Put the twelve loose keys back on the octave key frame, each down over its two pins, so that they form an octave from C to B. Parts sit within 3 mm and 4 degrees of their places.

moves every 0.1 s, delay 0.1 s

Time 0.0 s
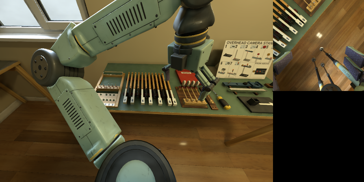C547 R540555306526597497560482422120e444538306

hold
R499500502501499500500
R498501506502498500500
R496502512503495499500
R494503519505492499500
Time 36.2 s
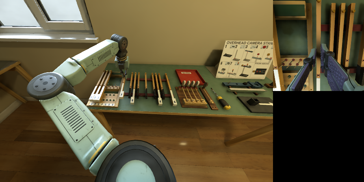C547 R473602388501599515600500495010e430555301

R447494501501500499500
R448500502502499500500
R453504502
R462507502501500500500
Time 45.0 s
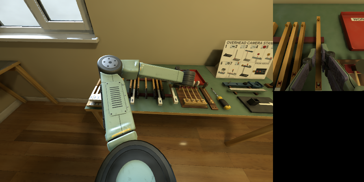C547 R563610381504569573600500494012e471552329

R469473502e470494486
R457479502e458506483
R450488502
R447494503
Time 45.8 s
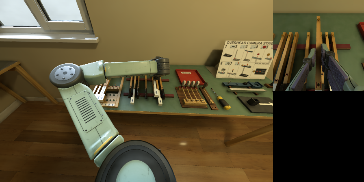C547 R525598383505568573600500494012e435555306

R447500503500499500500
R446500503e471505460
R447500502
R446500502
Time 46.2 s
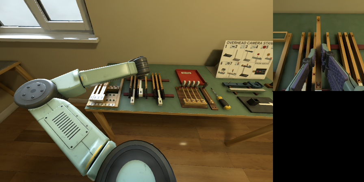C547 R502598385504568573600500495012e421558289

R447500503
R446500503
R447500502
R447501502500499501500e489505468
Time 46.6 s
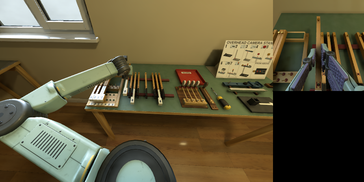C547 R478598386504568573600500495012e414562273

R449505503
R450510503
R460515502
R471518501
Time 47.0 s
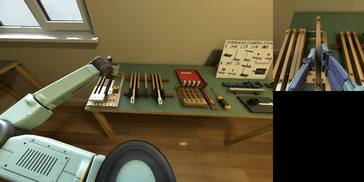C547 R456601387503568573600500495012e410567263

R484516500
R495512500
R500506500
hold
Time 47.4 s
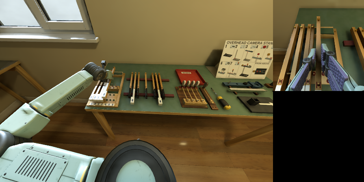C547 R450607387503568573600500496012e410571261

hold
hold
R500501500
R501503501500501500500
R501505501
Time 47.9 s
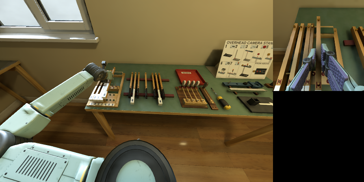C547 R450608387503568573600500495012e410571261

R500506500
R500505500
R500505500
R500505500
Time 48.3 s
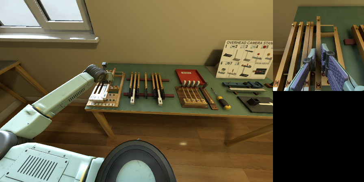C547 R450610388504568573600500495012e410572261

R500505500
R500504500
R500504500
R500505500
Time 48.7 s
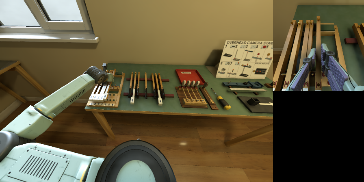C547 R450612388504568573600500495012e409574261

R500505500
R500505500
R500505500
R500504500
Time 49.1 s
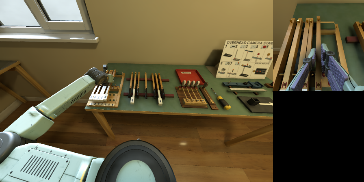C547 R450615388504568573600500495012e409575261

hold
hold
hold
R500500500500500500510
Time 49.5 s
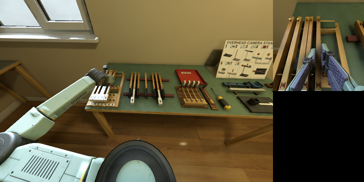C547 R450615388504568573600500495012e409575261

R501500500500500500504
hold
hold
R500497500
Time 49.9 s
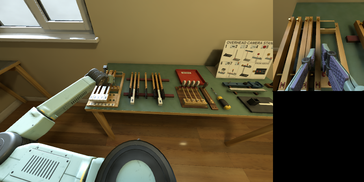C547 R451615388504568573600500495016e409575261

R500493500
R500486500
R500478500
R508475499e501482501
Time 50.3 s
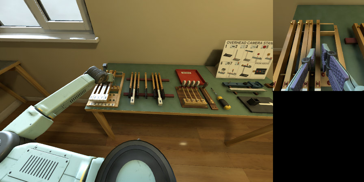C547 R451609388504568573600500495016e410572261

R522476499
R536482499
R544489498
R550493498
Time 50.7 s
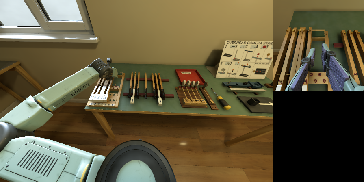C547 R465601387503568573600501495016e412565268

R552497498
R553499497
R552500497499500500500e515487534
R551500498
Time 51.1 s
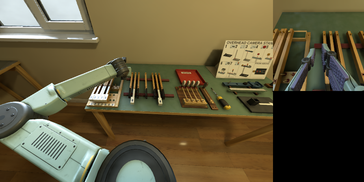C547 R487600385503569573600501495016e417561282

R552500498
R552501497
R550500497
R553500498
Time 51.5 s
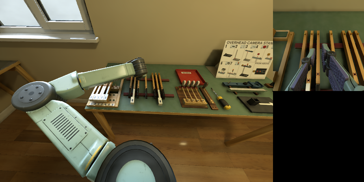C547 R510600384503569572600501495016e428558299

R552501498499500499500
R551505498e535494535
R547511498
R541515498
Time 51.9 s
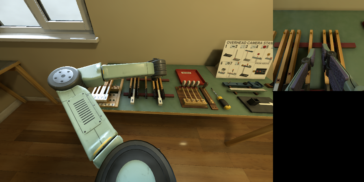C547 R532603383504570572600500495016e443556315

R530520498
R518520499
R507515499
R502509499
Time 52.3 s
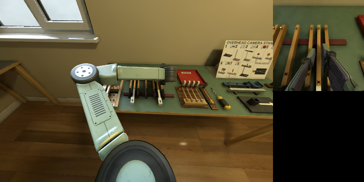C547 R541611383503570572600500495016e451559321

R500503500
hold
hold
R499503500499500500500
R499506501
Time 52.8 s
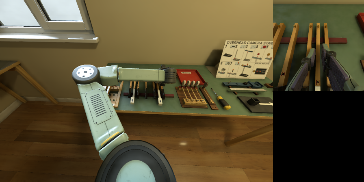C547 R541612383504570571600500495016e451560321

R499510501
R500512500
R501514500
R500513500
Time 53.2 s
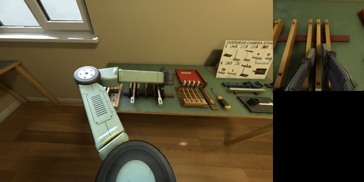C547 R541617383504570571600500495016e451563322

R500509500
R500503500
hold
R500500500500500500491
hold
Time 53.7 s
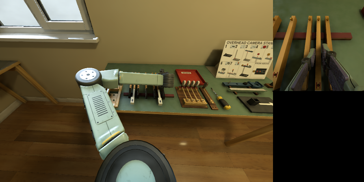C547 R541619383504570571600500495016e451564322

hold
hold
hold
hold
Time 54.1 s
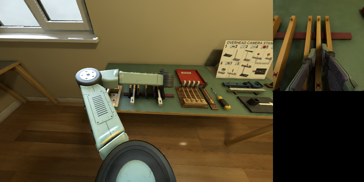C547 R541619383504570571600500495012e451564322

hold
R500495500
R500488500
R500479499
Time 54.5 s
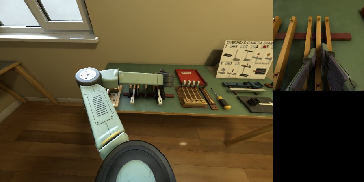C547 R541617383504570571600500495012e451563322

R498473500e499483495
R489470501
R478470501
R464475502
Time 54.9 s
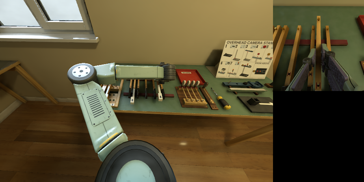C547 R536604383504570571600500495012e447556317

R453483503
R447492503
R445497502
R446499502
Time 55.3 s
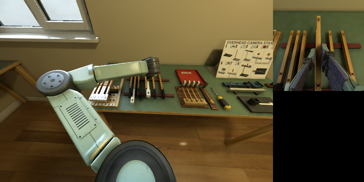C547 R514600384504570571600500495012e430557302

R445500503e471505460
R446500503
R446500502
R445500502
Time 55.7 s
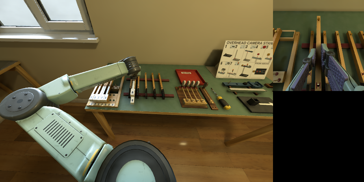C547 R490600385504570571600500495012e418561284

R446501503
R446503503500499501500
R448506502
R455511502
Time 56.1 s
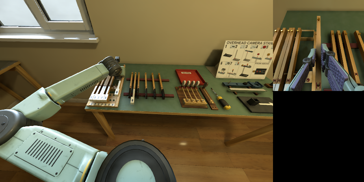C547 R466601387503570571600500495012e412565270

R467515502e495510484
R481514501e497506490
R493511500
R499507500
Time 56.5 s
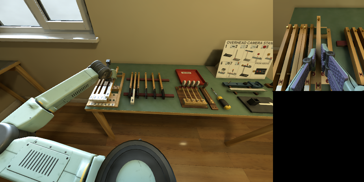C547 R457607387503570571600500495012e411569265

hold
hold
hold
R500501500
R500503500
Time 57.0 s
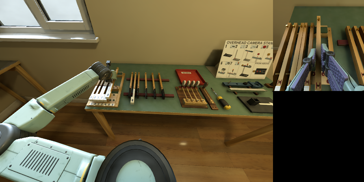C547 R457608387503570571600500496012e411569265

R500504501
R501505501
R500505500
R500505499
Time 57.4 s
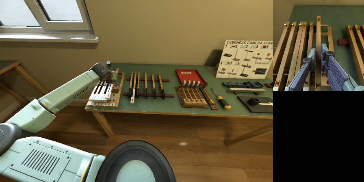C547 R457610388503570571600500496012e410571265

R500505499
R500505500
R500505500
R500505500
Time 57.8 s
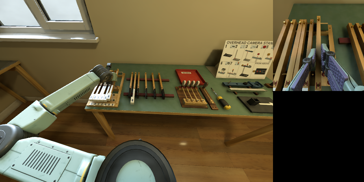C547 R457612387503570571600500496012e410572265

R500505500
R500505500
R500505500
R500505500
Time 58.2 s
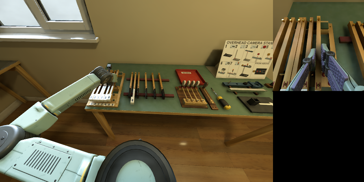C547 R457614387503570571600500496012e410573265

R500503500
hold
hold
R500500500500500500510
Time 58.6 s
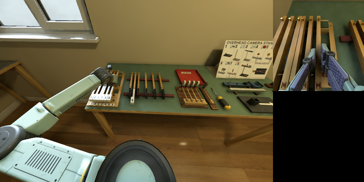C547 R457615387503570571600500496012e410574265

R500500500500500500504
hold
hold
R501498500
R501493500
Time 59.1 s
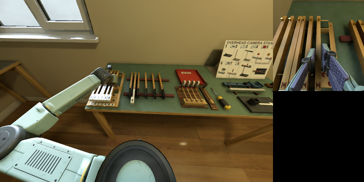C547 R457615387503570571600500496016e410574265

R500485500
R500477500
R511477499
R528483498
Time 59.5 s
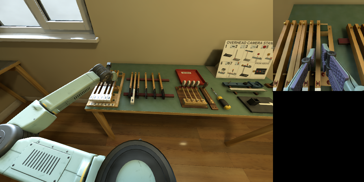C547 R458608387503570571600500496016e411569266

R542491498
R550496498e510488529
R551499498
R551504498499501500500
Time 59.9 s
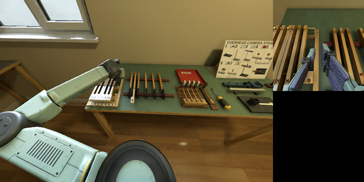C547 R477604386503570571600501496016e415564278

R545510498
R537514498
R524515499
R511514499
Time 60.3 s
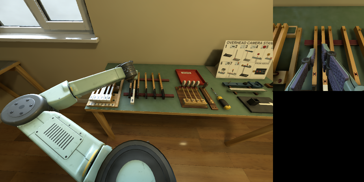C547 R495609385503571571600501495016e420566290

R503510500
R500504500500500499500
hold
hold
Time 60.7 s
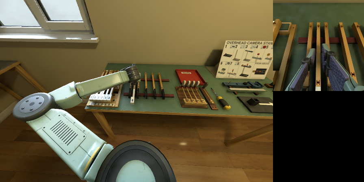C547 R496612385503571571600500495016e420568290

hold
R500502500
R500505500
R500510500
R500512500
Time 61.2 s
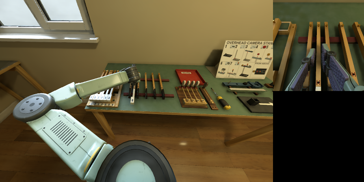C547 R496614385503571571600500495016e420569290

R501513500e500504501
R501513500
R500508500
R500504500
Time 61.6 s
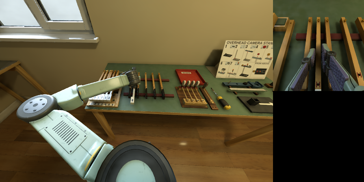C547 R497619385503571571600500495016e420571291

hold
hold
R500500500500500500491
hold
hold
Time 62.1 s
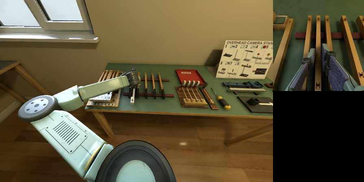C547 R496619385504571571600500495015e420571291

hold
hold
hold
R500499500
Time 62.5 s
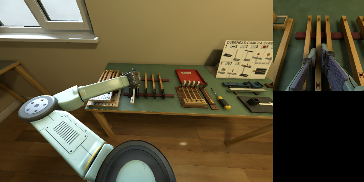C547 R496619385504571571600500495012e420571291

R500495500
R500490500
R500483499
R498475500
